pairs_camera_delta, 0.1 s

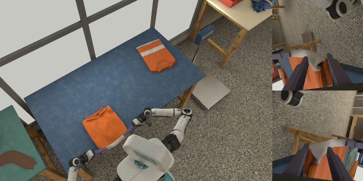R -76 357 1706, -64 73 23, -42 -9 -90, 49. L -251 471 1636, 67 -10 74, -50 67 55, 49. Base. Camera 1684, 3 -49 -87

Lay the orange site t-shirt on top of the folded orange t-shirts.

R: position x=+0 y=-1 z=-1 rotation rx=+0.0 ry=-1.5 rz=-2.6 grip=-10 | L: position x=+0 y=+0 z=-1 rotation rx=-0.1 ry=+1.2 rz=+2.2 grip=-10 | base forward=+0 left=+0 turn_left=+0.0
